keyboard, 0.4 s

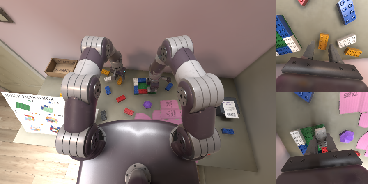R 100 789 429, 0 100 -1, 5 -1 -100, 30. L -131 790 516, 1 100 1, -92 0 38, 46. Base. Head 0 63. Camera 847, 0 89 45, 100 0 0

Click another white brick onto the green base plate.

R> d2 f1 x30 L> d1
